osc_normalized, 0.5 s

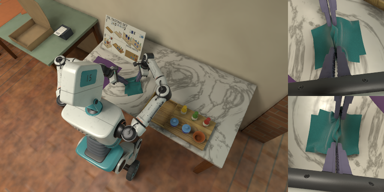R 498 -20 63, -25 30 -92, 78 63 0, 4. L 438 52 64, 34 -43 -84, -78 -63 0, 6. Base. Camera -157 -509 1246, 40 28 -87, 47 -88 -6

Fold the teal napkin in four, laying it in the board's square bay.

[-0.003, 0.003, 0.122, 0.000, 0.000, 0.000, 0.91, 0.001, -0.006, 0.118, 0.000, 0.000, 0.000, 0.91, 0.000, 0.000, 0.000]
